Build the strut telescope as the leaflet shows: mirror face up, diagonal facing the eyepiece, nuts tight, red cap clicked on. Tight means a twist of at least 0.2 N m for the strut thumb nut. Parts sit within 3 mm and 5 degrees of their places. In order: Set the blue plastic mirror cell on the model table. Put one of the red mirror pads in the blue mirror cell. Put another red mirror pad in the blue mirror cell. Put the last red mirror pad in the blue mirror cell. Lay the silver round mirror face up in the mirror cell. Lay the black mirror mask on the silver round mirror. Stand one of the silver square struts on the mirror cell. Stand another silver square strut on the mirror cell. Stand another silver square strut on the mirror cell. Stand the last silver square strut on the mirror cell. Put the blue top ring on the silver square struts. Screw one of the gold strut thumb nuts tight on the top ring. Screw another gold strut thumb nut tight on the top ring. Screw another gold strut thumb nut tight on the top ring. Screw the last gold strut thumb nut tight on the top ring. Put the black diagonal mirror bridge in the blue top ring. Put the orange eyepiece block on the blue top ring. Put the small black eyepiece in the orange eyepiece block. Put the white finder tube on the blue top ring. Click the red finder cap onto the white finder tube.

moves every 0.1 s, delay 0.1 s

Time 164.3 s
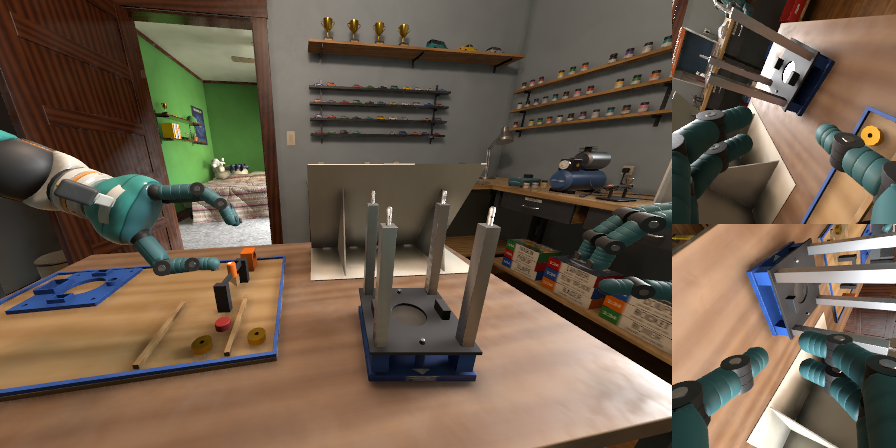C517 R579531310425559529445419521022t500480646i512519646m488519646e627493218 L458529321591541504463585462047t500532645i512469647m488469647e368465269 E519517

L466505511529516513500
L466505511529517512500
L466506510527518512500
L466506510526520512500
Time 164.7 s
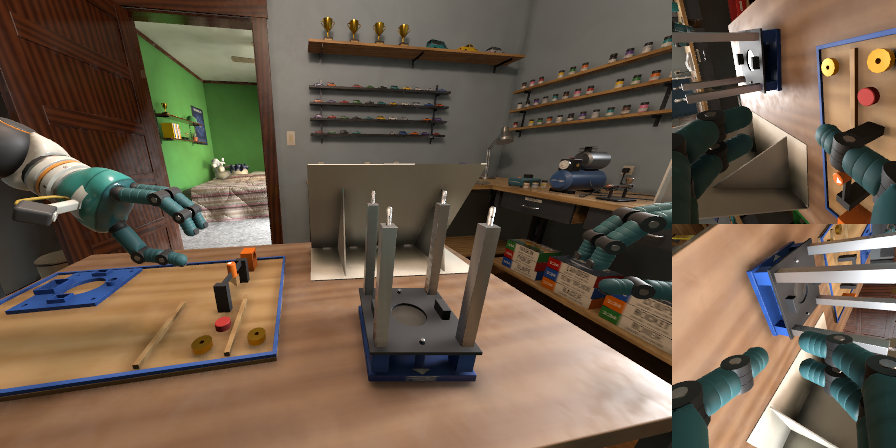C517 R579531309425559529445419521022t500480646i512519646m488519646e627493218 L443531325583556503444582512047t500532645i512469647m488469647e368460266 E519517

L466505510526521512500
L466505510525522512500
L466505510524523512500
L467506511522524512500
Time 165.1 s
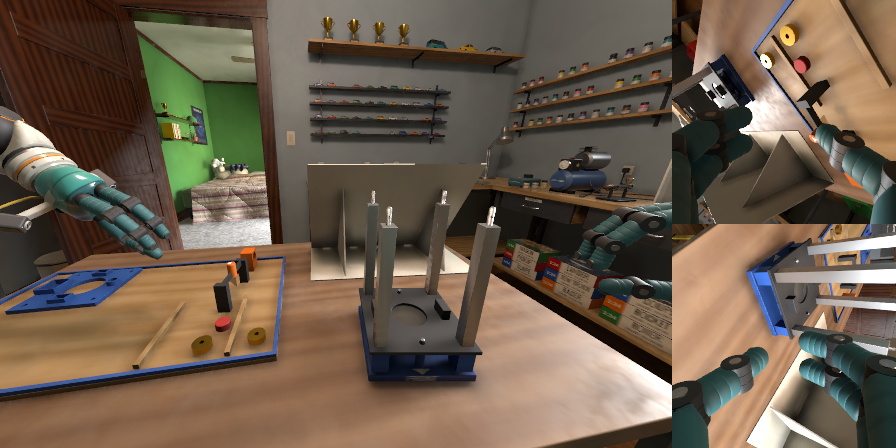C517 R579531309425559529445419521022t500480646i512519646m488519646e627493218 L428534330572569502443558558047t500532645i512469647m488469647e368458265 E519517

L466506511522525512500
L467506510521525512500
L466506510520526512500
L466505510518528512500
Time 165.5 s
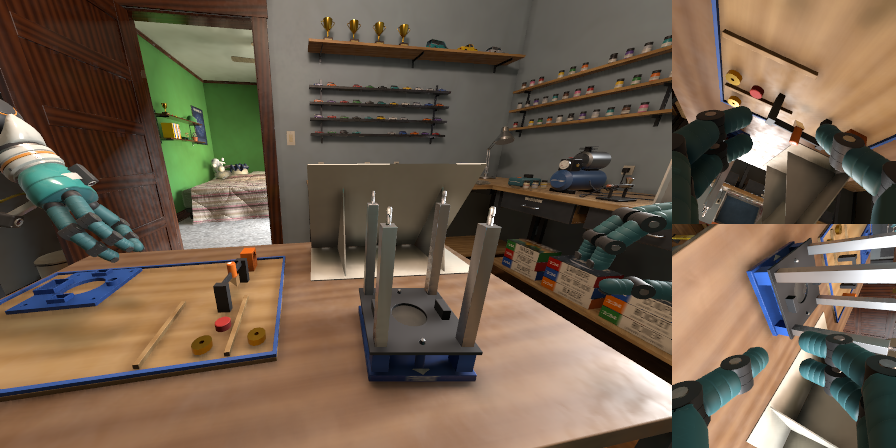C517 R579531309425559529445419521022t500480646i512519646m488519646e627493218 L412537334559581501464525590047t500532645i512469647m488469647e368459266 E519517

L466505510517529512500
L466506511516529512500
L467506510515529512500
L466506510514531512500
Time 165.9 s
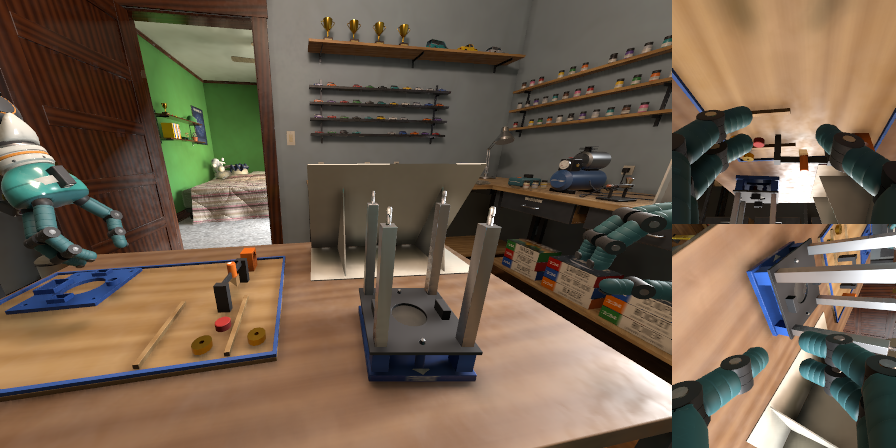C517 R579531309425559529445419521022t500480646i512519646m488519646e627493218 L397540338544590500505498600047t500532645i512469647m488469647e368462268 E519517

L466506510512532512500
L467506511510532512500
L466506511510532511500
L464506511509532511500
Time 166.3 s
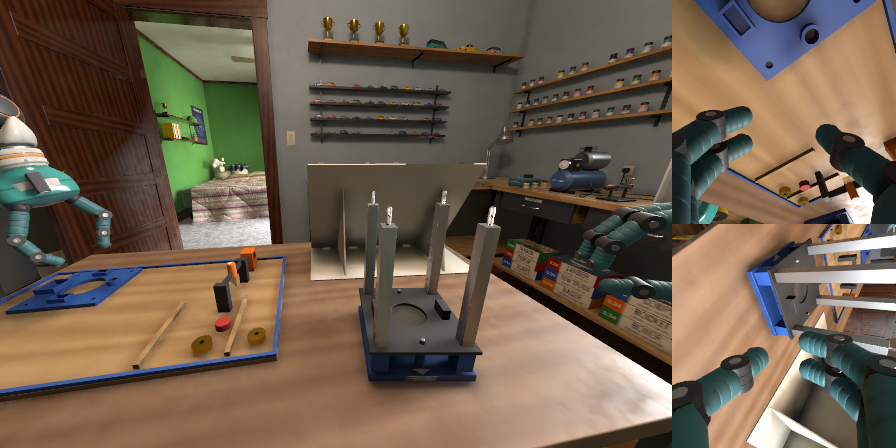C517 R579531310425559529445419521022t500480646i512519646m488519646e627493218 L382542343528596499552486584047t500532645i512469647m488469647e369466271 E519517

L461506512506532511500
L460507512504533512500
L460507512504533512500
L463506511503529510500
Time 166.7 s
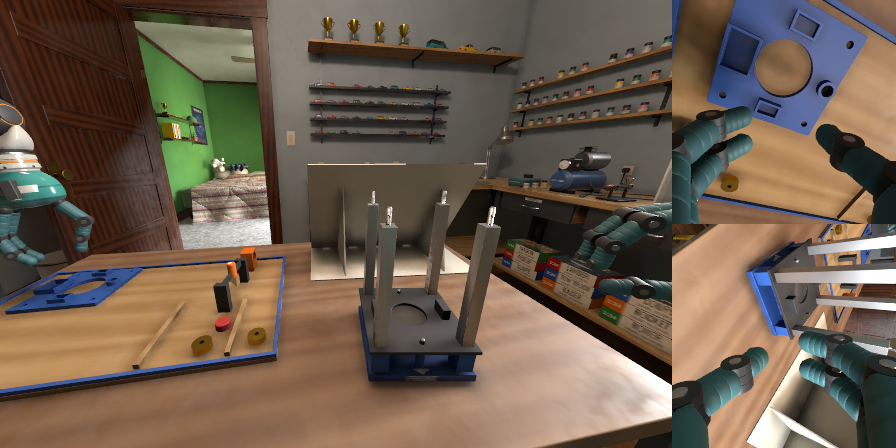C517 R579531310425559529445419521022t500480646i512519646m488519646e627493218 L364545348511599498587491548047t500532645i512469647m488469647e373473276 E519517

L469505509502524508500
L479504507502517506500
hold
L498500501
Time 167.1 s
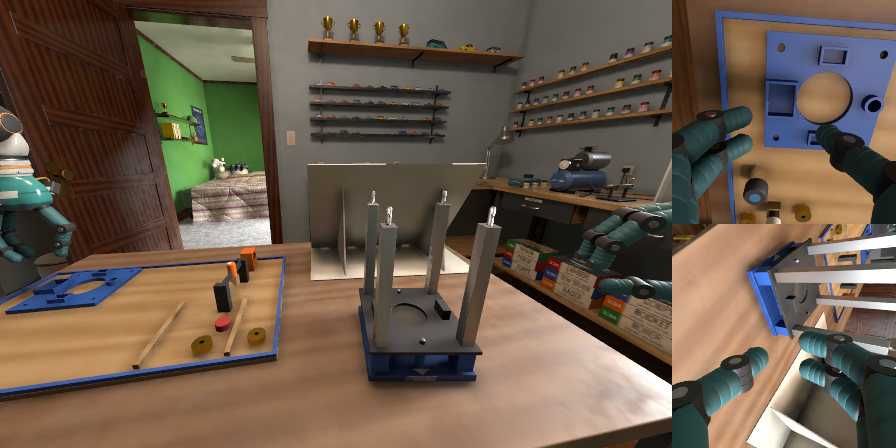C517 R579531310425559529445419521022t500480646i512519646m488519646e627493218 L352547351501600499598499519047t500532645i512469647m488469647e377477282 E519517

hold
hold
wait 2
L499500500
hold
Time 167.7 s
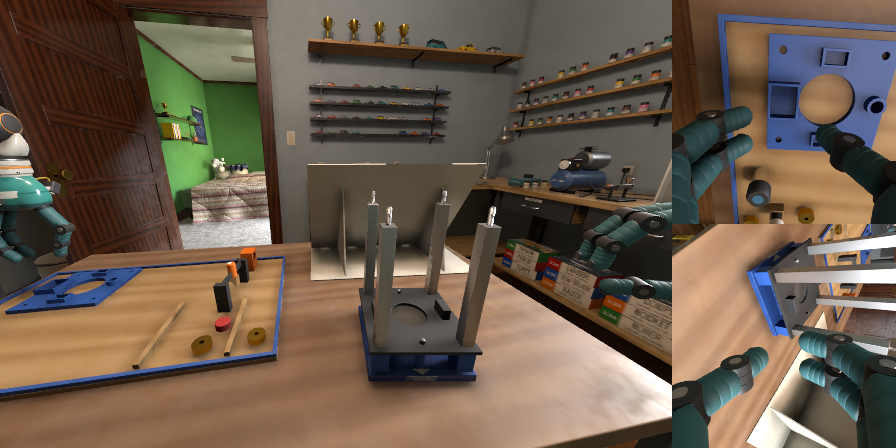C517 R579531309425559529445419521022t500480646i512519646m488519646e627493218 L352547351500600499598500519047t500532645i512469647m488469647e377477282 E519517

hold
hold
L501512500500501500500
L501524500
L501526500
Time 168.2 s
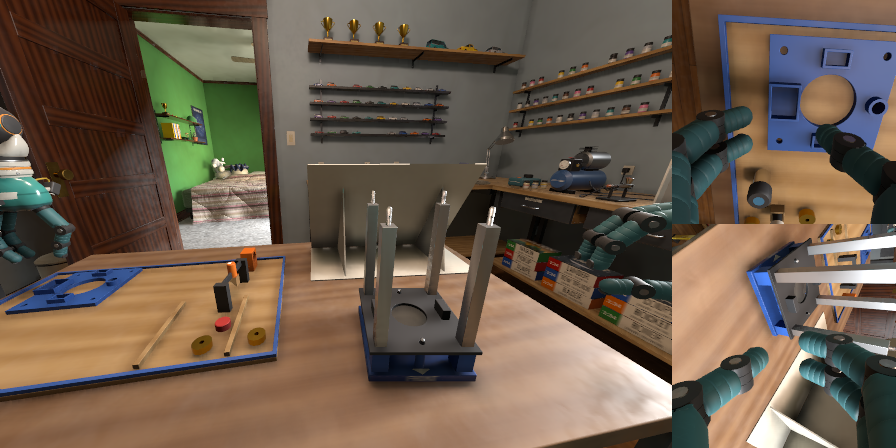C517 R579531309425559529445419521022t500480646i512519646m488519646e627493218 L352549351500600499598500518047t500532645i512469647m488469647e377478282 E519517

L500522500
L500520500
L500519500
L500518500
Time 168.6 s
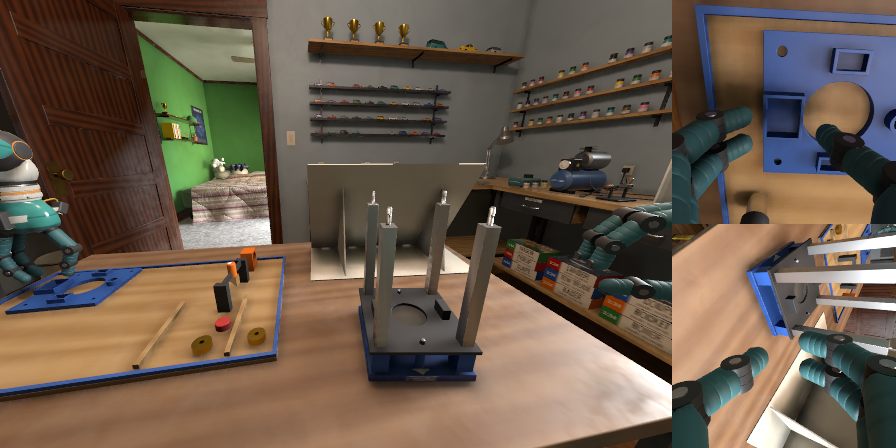C517 R579531309425559529445419521022t500480646i512519646m488519646e627493218 L352559351500600499598500518047t500532645i512469647m488469647e380484284 E519517

L500517500
L500510501
L500504500
hold
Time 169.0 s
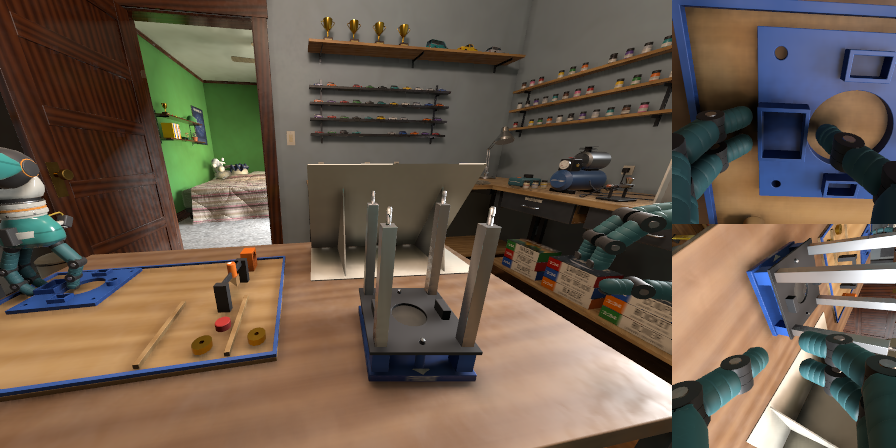C517 R579531310425559529445419521022t500480646i512519646m488519646e627493218 L353566351501600499598500518047t500532645i512469647m488469647e382488286 E519517

hold
hold
Lt500495500i500505500m500505500
hold
Li500505500m500505500
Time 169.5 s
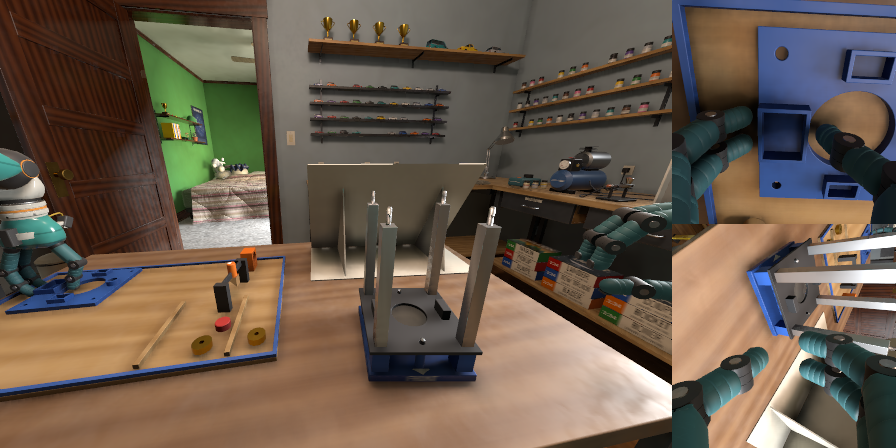C517 R579531310425559529445419521022t500480646i512519646m488519646e627493218 L352566351500600499598500518045t500532645i512470647m488469647e382488286 E519517

Lt500495500i500505500m500505500
Li500505500m500505500
Lt500496500i500505500m500505500
Lt500495499i500504499m500504499
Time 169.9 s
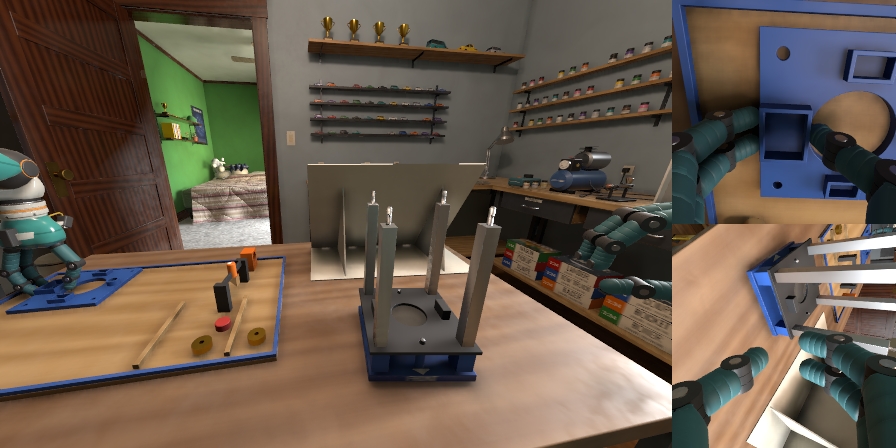C517 R579531310425559529445419521022t500480646i512519646m488519646e627493218 L352566351500600499598500518034t500526645i512475647m488475647e382488286 E519517

Lt500482494i500513496m500513496
Lt500471488i500522492m500522492
Lt500468484i500525490m500524490
Lt500468485i500526490m500526490
hold
Lt500469485
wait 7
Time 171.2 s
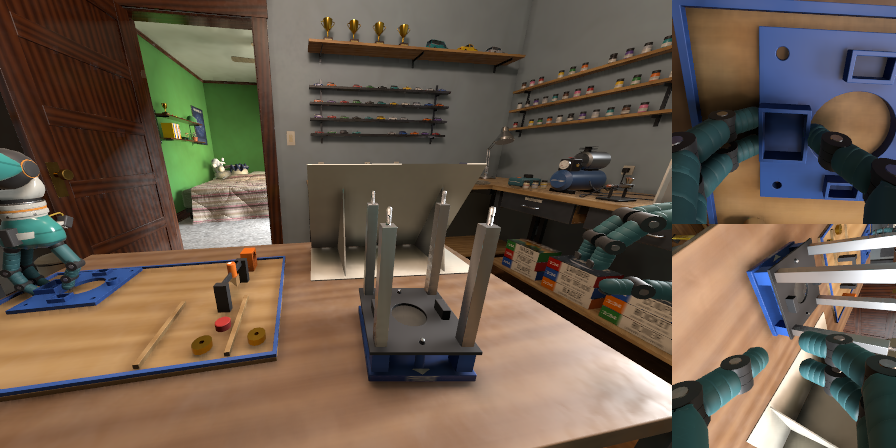C517 R579531310425559529445419521022t500480646i512519646m488519646e627493218 L352566351500600499598500518029t500523645i512477646m488477646e382488286 E519517

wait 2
L501493500
L503485500
L509481498501498500500
L519481495500497500500
